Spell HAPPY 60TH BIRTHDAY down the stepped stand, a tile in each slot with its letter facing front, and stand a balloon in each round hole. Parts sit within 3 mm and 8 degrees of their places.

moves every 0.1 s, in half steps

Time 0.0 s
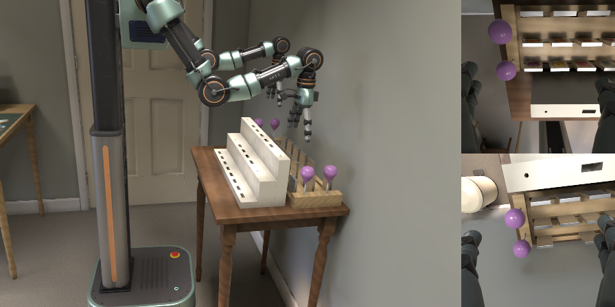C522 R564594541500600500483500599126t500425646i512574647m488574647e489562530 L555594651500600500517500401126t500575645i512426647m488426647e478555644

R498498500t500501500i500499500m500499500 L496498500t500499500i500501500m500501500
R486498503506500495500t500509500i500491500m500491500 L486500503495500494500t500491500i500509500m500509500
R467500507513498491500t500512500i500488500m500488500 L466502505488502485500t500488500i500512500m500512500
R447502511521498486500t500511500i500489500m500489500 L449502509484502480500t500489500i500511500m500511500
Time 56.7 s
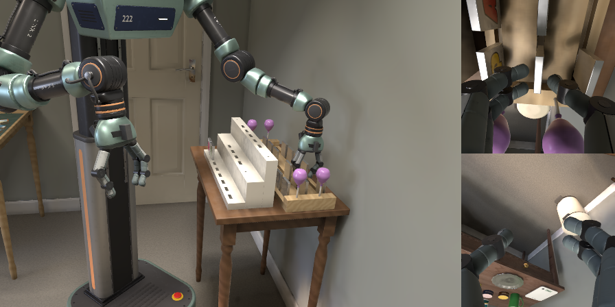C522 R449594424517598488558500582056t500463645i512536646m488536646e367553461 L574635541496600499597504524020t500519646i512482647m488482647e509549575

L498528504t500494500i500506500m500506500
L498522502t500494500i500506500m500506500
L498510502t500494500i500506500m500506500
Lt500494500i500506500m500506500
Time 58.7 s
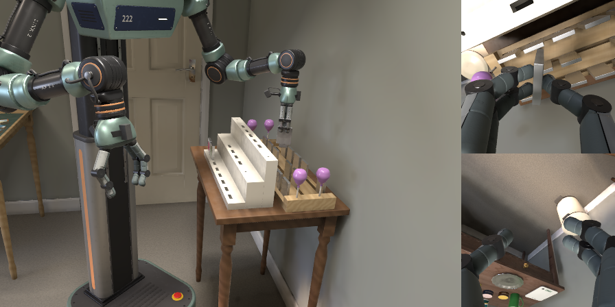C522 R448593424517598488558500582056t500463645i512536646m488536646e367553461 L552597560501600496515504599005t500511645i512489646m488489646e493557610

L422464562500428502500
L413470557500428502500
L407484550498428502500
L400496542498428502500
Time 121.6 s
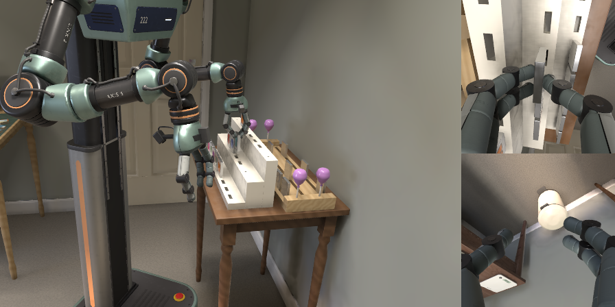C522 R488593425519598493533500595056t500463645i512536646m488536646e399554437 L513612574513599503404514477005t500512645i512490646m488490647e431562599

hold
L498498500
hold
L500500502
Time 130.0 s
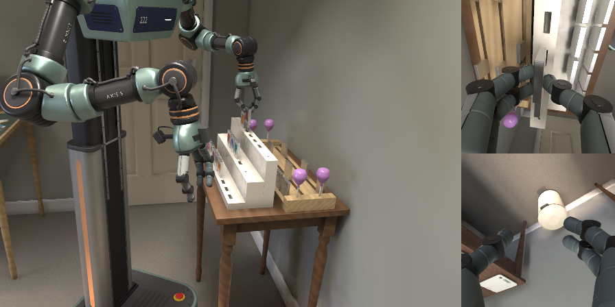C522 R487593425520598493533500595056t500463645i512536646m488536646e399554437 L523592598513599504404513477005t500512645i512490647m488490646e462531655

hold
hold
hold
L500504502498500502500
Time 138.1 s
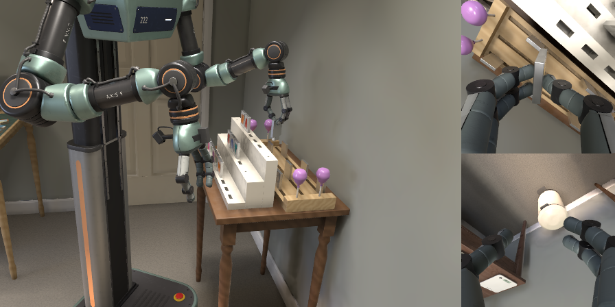C522 R487593425520598493533500595056t500463645i512536646m488536646e399553437 L546591563511599493420513558005t500512645i512490647m488489646e472564592

L464484580502404502500
L462484578502406502500
L453488573500408500500
L444494564500416500500
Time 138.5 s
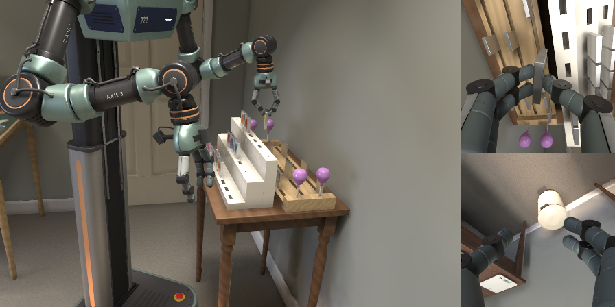C522 R488594425519598493533500595056t500463645i512536646m488536646e399553437 L537589579513599502401513494005t500512645i512490647m488489646e466562612

L438500544500444500500
L440508524
L457516510
L478520504
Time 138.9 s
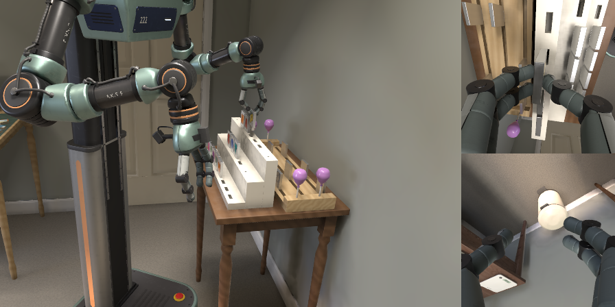C522 R487593425520598493533500595056t500463645i512536646m488536646e399553437 L526591584512599504403513478005t500512645i512490647m488489646e457558624

L492514503500500502500
hold
hold
hold
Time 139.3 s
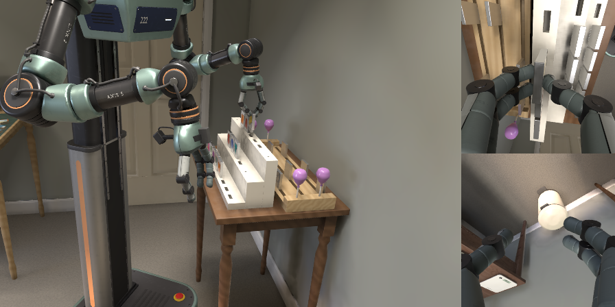C522 R488594425519598493533500595056t500463645i512536646m488536646e399554437 L526593585511599504403512478005t500512645i512490647m488489646e456558624

L498508498500496498500
L497516494500494498500
L498514496
L500510500
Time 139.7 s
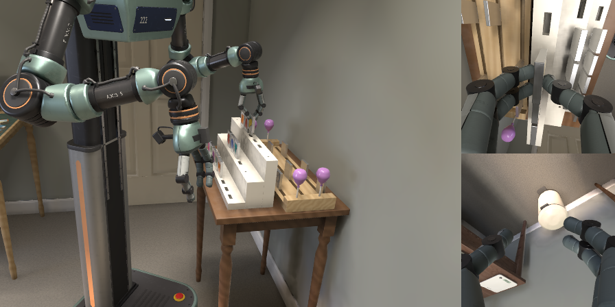C522 R487593425520598493533500595056t500463645i512536646m488536646e399553437 L526596584512599504404513475005t500512645i512490647m488489646e454559621

L500510502
L498510502
L496510500
L498508500
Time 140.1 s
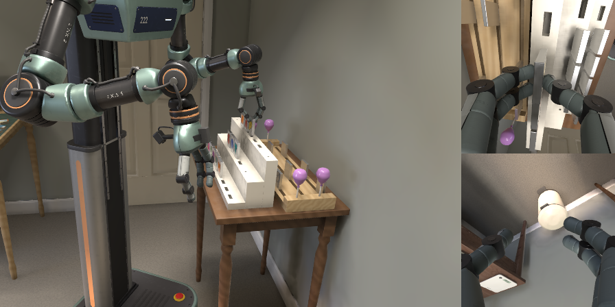C522 R487593425519598493533500595056t500463645i512536646m488536646e399553437 L526598584512599504404512475005t500512645i512490647m488489646e453560620

hold
hold
hold
L498504502t500495498i500504498m500504498
L496510502t500501500i500501500m500501500
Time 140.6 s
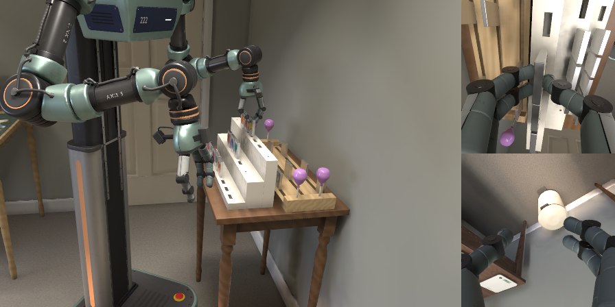C522 R487593425519598493533500595056t500463645i512536646m488536646e399554437 L527599584512599504404513475005t500512645i512490647m488489646e452560620

L498508500t500502500i500498500m500498500
L498502500t500502500i500497500m500497500
Lt500503500i500496500m500496500
L498496500
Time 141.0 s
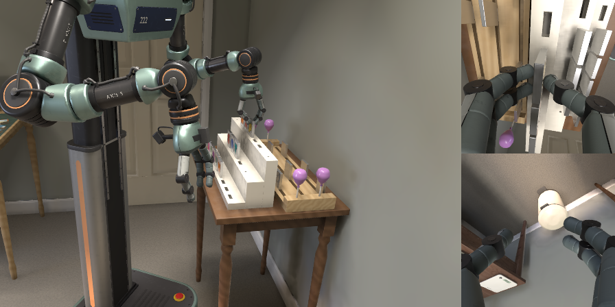C522 R487593425519598493533500595056t500463645i512536646m488536646e399553437 L526600584512599504404513475011t500515645i512487647m488486646e452560619

L498478500i500497500
L498458502500502500500t500503500i500496500m500497500
L501444508500520502500m500497500
L504440518502540504500
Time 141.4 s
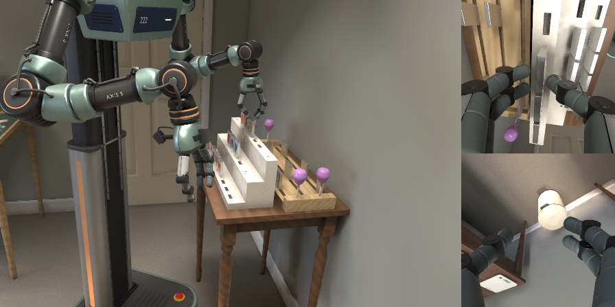C522 R487594425520598493533500595056t500463645i512536646m488536646e399554437 L527593584512599504403512481018t500518645i512483647m488483647e456558624

L512462535505554506500
L517494553505562506500
L521526568505574508500
L526544578505590508500
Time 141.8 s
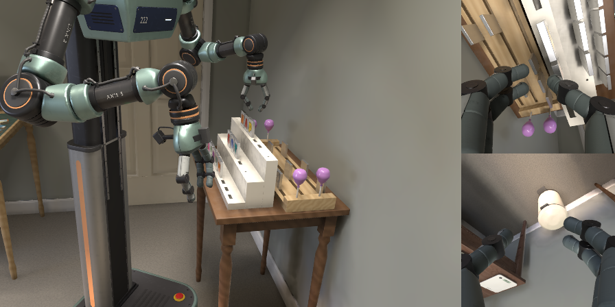C522 R487593425519598493533500595056t500463645i512536646m488536646e399553437 L530590594509600503404508528020t500519645i512482647m488482647e465543644

L528552580505594506500
L526550578505594506500
L526548574503590506500
L525548570503588506500
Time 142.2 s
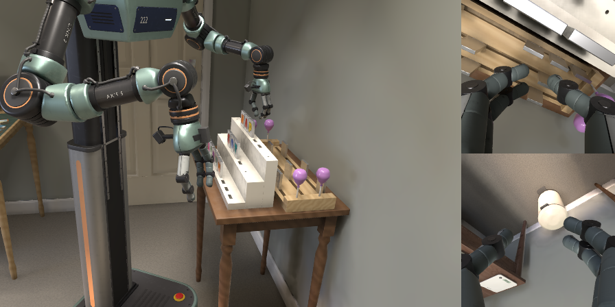C522 R487593425519598493533500595056t500463645i512536646m488536646e399553437 L537602611505600501445502583020t500519645i512482647m488482647e468530655

L523546566502584504500
L521544564500582502500
L521542564500578502500
L521542564500578502500
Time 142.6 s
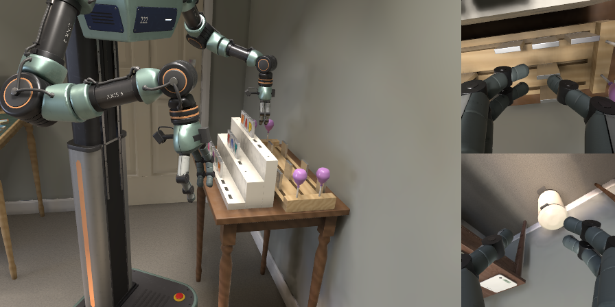C522 R487593425520598493533500595056t500463645i512536646m488536646e399553437 L542612626502600499503501600020t500519645i512482647m488482647e470530654

L520542562500578502500
L520542562500578502500
L522542562500578502500
L522540560498574502500
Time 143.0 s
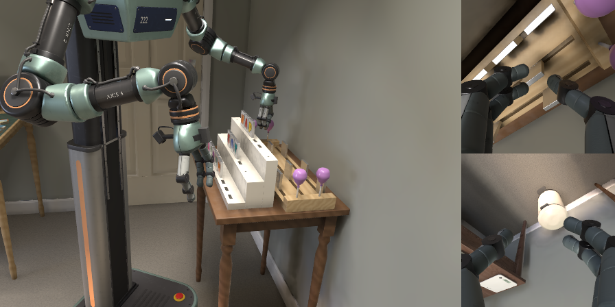C522 R487593425519598493533500595056t500463645i512536646m488536646e399553437 L547622640499600498556503583020t500519645i512482647m488482647e473536649

L518536555498558502500
L513528545500540500500
L506514523502522498500
L501502506
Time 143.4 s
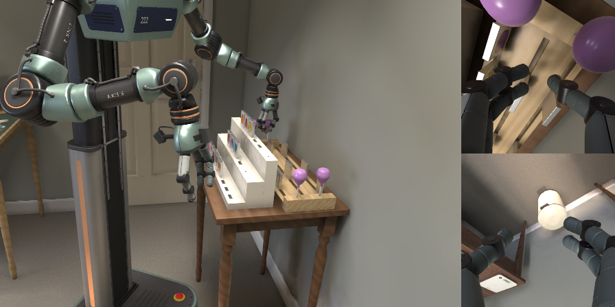C522 R488593425519598493533500595056t500463645i512536646m488536646e399553437 L550628649497600497579504561020t500519645i512482647m488482647e478539644

hold
hold
hold
hold
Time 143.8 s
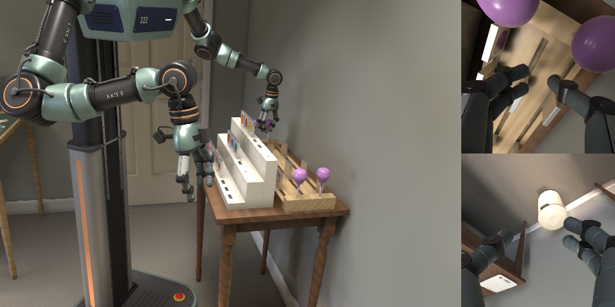C522 R487593425519598493533500595056t500463645i512536646m488536646e399553437 L550628649497600498580503560020t500519645i512482647m488482647e478539644

B500499496
B501498485
B501497469
B501496454
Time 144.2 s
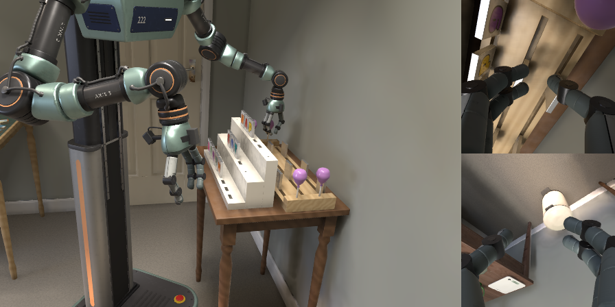C522 R480593420519598492539501592056t500463645i512536646m488536646e394554438 L557628639497600498584504555020t500519645i512482647m488482647e483539640

B501495443
B502494436
B502493431
B501493433
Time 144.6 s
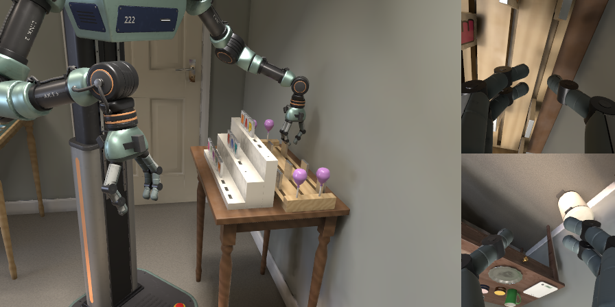C522 R455593407517598488556500583056t500463645i512536646m488536646e375553441 L574628607497600498593503537020t500519645i512482647m488482647e501539623

B501494439
B501495449
B501497460
B500498475
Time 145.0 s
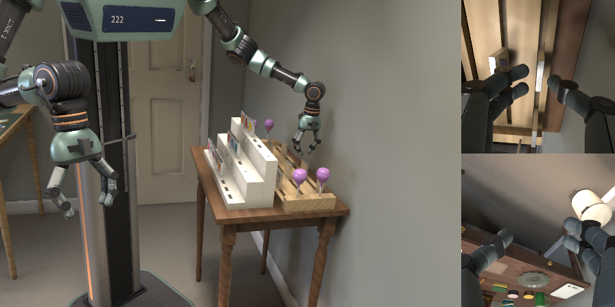C522 R435594401515598486567500574056t500463645i512536646m488536646e360553447 L581628582497600499597503524020t500519645i512482647m488482647e513539607

B500499490
hold
hold
hold
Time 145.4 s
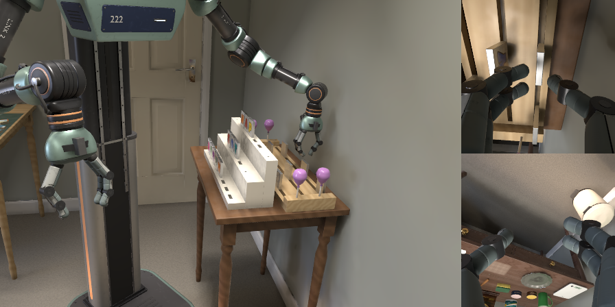C522 R434593402515598486568500573056t500463645i512536646m488536646e358553448 L582628581497600499597503523020t500519645i512482647m488482647e514539605

hold
hold
L498514498500502500500
L498530498500504500500
L498536496500504500500
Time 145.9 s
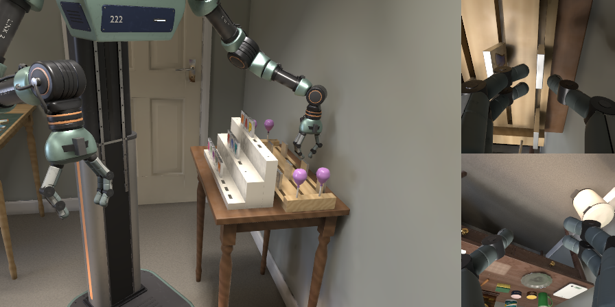C522 R434593401515598486568500573056t500463645i512536646m488536646e358553448 L582631581497600499598504522020t500519645i512482647m488482647e514541603

L500534498t500496500i500505500m500504500
L500528498t500495500i500506500m500505500
L498520500i500506500m500505500
L496512502t500495500i500506500m500505500
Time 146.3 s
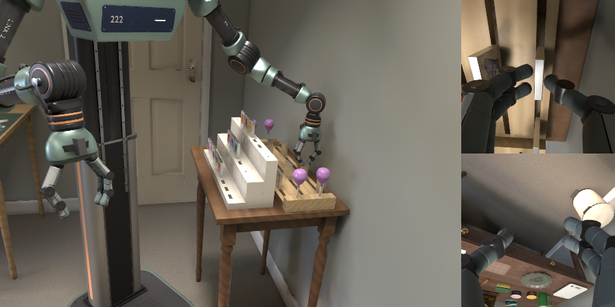C522 R435593401515598486568500573056t500463645i512536646m488536646e358553448 L582638580496600499598504521013t500515645i512486647m488485647e515544597

L498502502t500495500i500506500m500505500
Lt500495500i500506500m500505500
Lt500498499i500503499m500502499
Lt500494497i500505497m500504498
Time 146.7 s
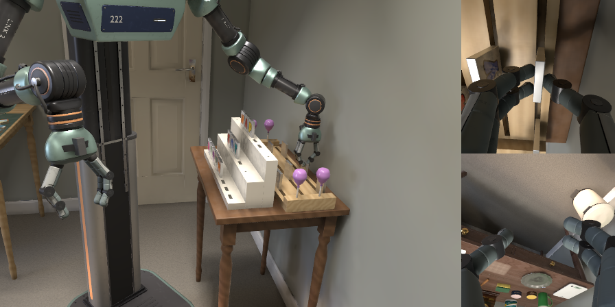C522 R434593401515598486568500573056t500463645i512536646m488536646e358553448 L582639580497600499598504521007t500513646i512490648m488489647e515544597

L498496500t500490495i500508496m500507497
L498478500t500489495i500509496m500508497
L498454502500496500500t500489495i500510496
L498426504500476500500
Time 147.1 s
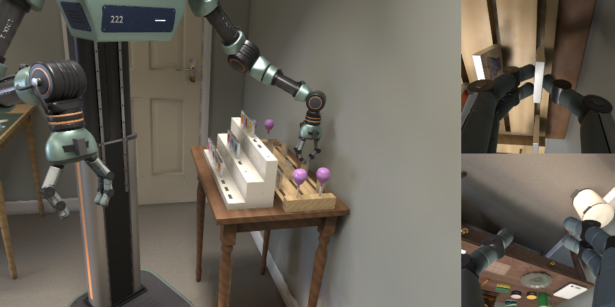C522 R435593401515598486568500573056t500463645i512536646m488536646e358553448 L582636580497600499598503521005t500512645i512490647m488489647e514542600

L496408502500452500500
L487398493500436500500
L478402480498430500500
L462414464498430500500
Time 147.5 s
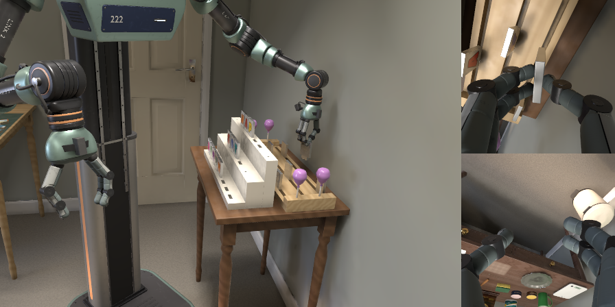C522 R434593402515598486568500573056t500463645i512536646m488536646e358553448 L580614579498600498579503561005t500512645i512490647m488489647e515528616

L447434449498432502500
L438448440498432502500
L433456434498430502500
L433462432498430500500
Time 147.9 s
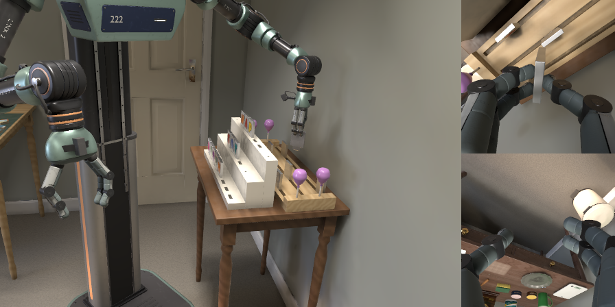C522 R434593401515598486568500573056t500463645i512536646m488536646e358554448 L569603568499600497545503589005t500512645i512490647m488489647e518514623

L431462433498430500500
L429460431498428502500
L427462433498428502500
L421470436500428500500
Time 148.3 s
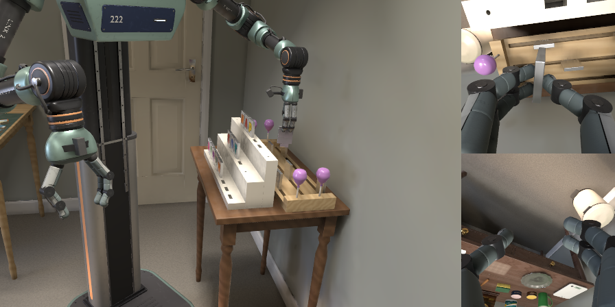C522 R434593401515598486568500573056t500463645i512536646m488536646e358554448 L552594551501600496487504599005t500512645i512490647m488489647e516518622

L416480442500428500500
L408492449498428500500
L403502460500428500500
L404516484500430500500
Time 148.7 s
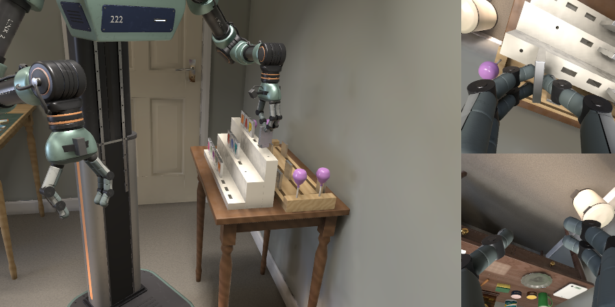C522 R435593401515598486568500573056t500463645i512536646m488536646e358554448 L533592540503600497438504579005t500512645i512490647m488489647e499542614

L406530509500430500500
L411542531500430500500
L416548543500430500500
L426554546500430500500
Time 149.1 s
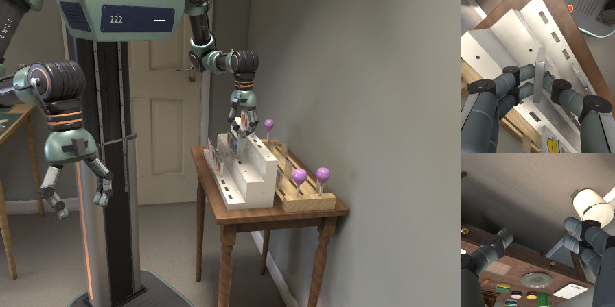C522 R434593401515598486568500573056t500463645i512536646m488536646e358553448 L516599543504600498410505543005t500512645i512490647m488489647e475547616

L430562545500428500500
L448574539500432500500
L465586534500436500500
L484582524500458500500
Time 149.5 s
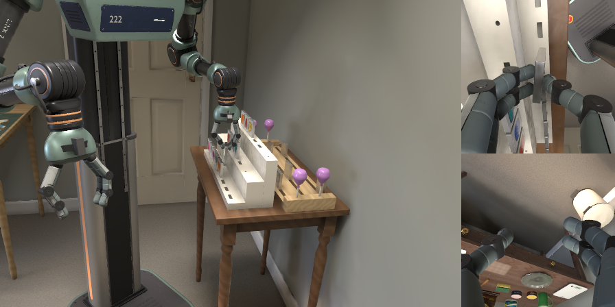C522 R434593401515598486568500573056t500463645i512536646m488536646e358554448 L502617553504600501401504485005t500512645i512490647m488489647e454545616

L498570516500484500500
L503554510
L501536506
L498518504
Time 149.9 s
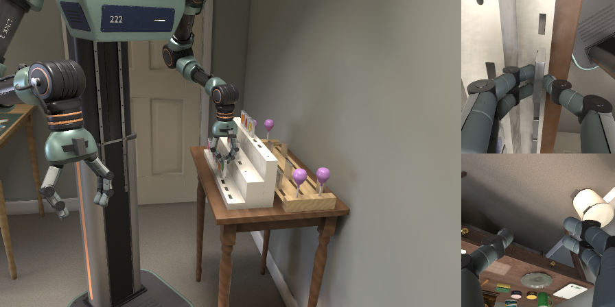C522 R434593401515598486568500573056t500463645i512536646m488536646e358554448 L502630556504600502403504478005t500512645i512490647m488489647e451547613

hold
hold
hold
L500508502500496496500
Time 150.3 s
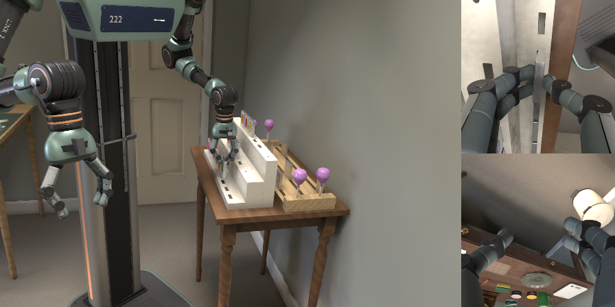C522 R434593401515598486568500573056t500463645i512536646m488536646e358554448 L502631556504600502403505478005t500512645i512490647m488489647e451547613

L500516504499494494500
L500514504500496496500
L500510502t500490496m500509496
L500510500
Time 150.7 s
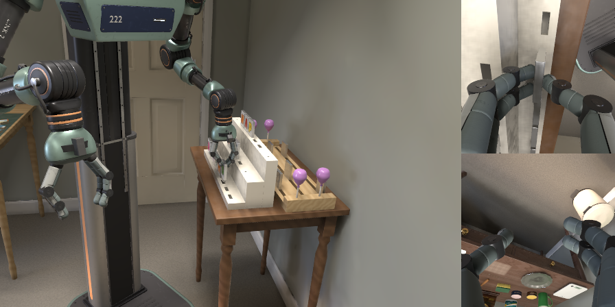C522 R434593401515598486568500573056t500463645i512536646m488536646e358554448 L502633556507600502403507475005t500512645i512490647m488489647e449547612

L500510500
L500510502
L500508502
L500504500
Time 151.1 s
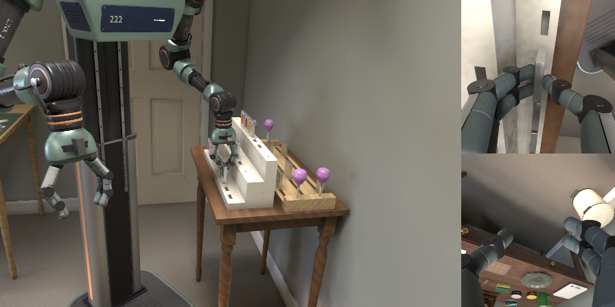C522 R434593401515598486568500573056t500463645i512536646m488536646e358554448 L502636556507600502403507475005t500512645i512490647m488490646e449548611

hold
hold
hold
L500506502t500495498i500505498m500504498
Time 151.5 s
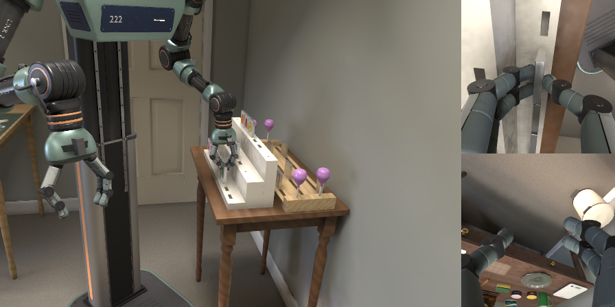C522 R434593401515598486568500573056t500463645i512536646m488536646e358554448 L502636556507600502403507475005t500512645i512490647m488490646e449548610

L500514502t500499500i500501500m500501500
L498510500t500502500i500498500m500499500
Lt500503500i500497500m500497500
Lt500504500i500496500m500496500
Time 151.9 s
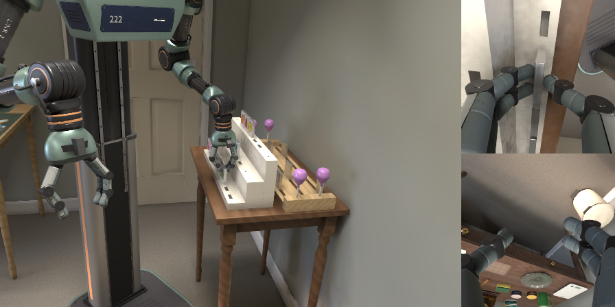C522 R434593401515598486568500573056t500463645i512536646m488536646e358554448 L502638556507600502403507475009t500514646i512488647m488488647e449549609

L498496500m500496500
L498482500i500496500
L498462502500504500500t500502500i500496500m500497500
L502442502502526502500t500502500i500496499m500497500
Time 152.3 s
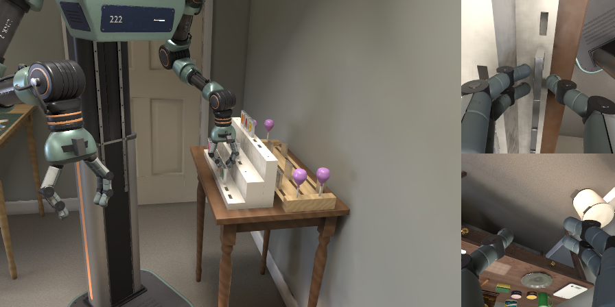C522 R434593401515598486568500573056t500463645i512536646m488536646e358554448 L502632556507600501403507479017t500518646i512483647m488483647e449548611

L510430501502552504500
L524430502503572506500
L540436500503586508500
L556446498503594508500
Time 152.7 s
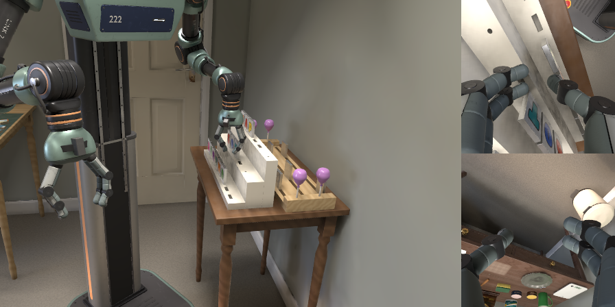C522 R434593401515598486568500573056t500463645i512536646m488536646e358554448 L508618556504600501406503535020t500519646i512481646m488482647e463543621

L564456500501594508500
L568460499501592506500
L568462499499592506500
L570466499499594506500
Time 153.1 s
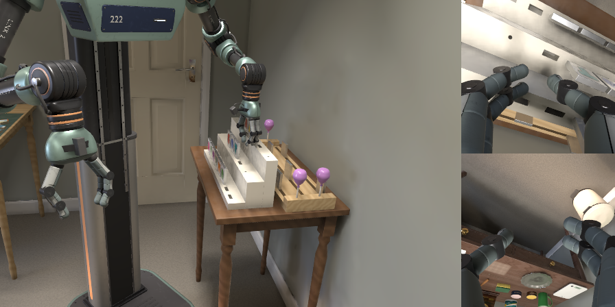C522 R435593401515598486568500573056t500463645i512536646m488536646e358554448 L521610556499600500444500583020t500519646i512481646m488482647e490533626

L572474499497592506500
L572486499494590505500
L572496499494590505500
L568508501494588505500
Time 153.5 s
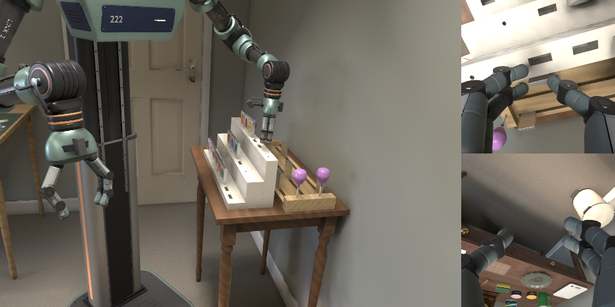C522 R434593401515598486568500573056t500463645i512536646m488536646e358554448 L539607555494600499517502599020t500519646i512481646m488482647e504528623

L562518500492582503500
L556528500492582503500
L548540499492582503500
L538550500492582503500
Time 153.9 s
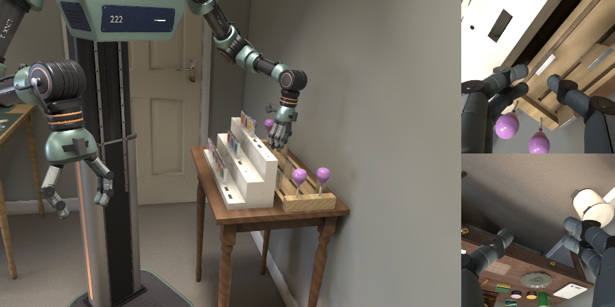C522 R434593401515598486568500573056t500463645i512536646m488536646e358553448 L551615555489599498570509571020t500519646i512481646m488482647e504538614

L526558501490582501500
L516562500490580501500
L506558501492564501500
L500548500494542499500
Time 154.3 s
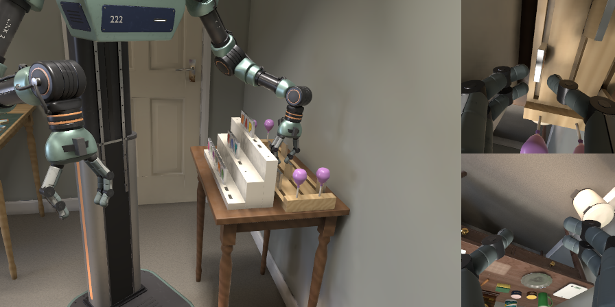C522 R434593401515598486568500573056t500463645i512536646m488536646e358553448 L555628555486599497595514526020t500519646i512481646m488482647e502548604

L498528500498520498500
hold
L498498502
hold
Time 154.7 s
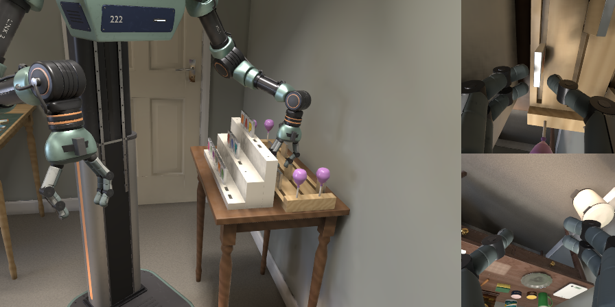C522 R434593401515598486568500573056t500463645i512536646m488536646e358553448 L555630555487599497597514522020t500519646i512481646m488482647e501550602

hold
L498500500
L496510500
L492522501498498500500
L492528501
